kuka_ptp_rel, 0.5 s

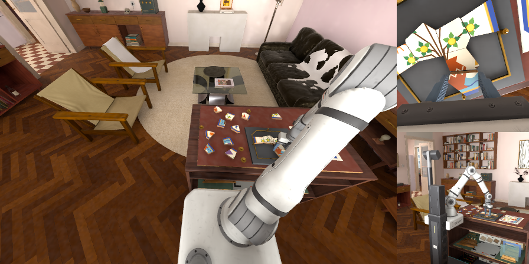R joints 40 31 119 0 30 -22, 408 -294 877, 0 0 -100, -31 -95 0, 59. Torso joints 505. Base. Head 3 52. Camera -1 154 1530, 62 3 -78, 5 -100 0

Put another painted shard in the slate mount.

PTP_REL {A1 -0.07, A2 1.07, A3 -0.12, A4 0.01, A5 -0.95, A6 0.06}
GRIP(55.0)
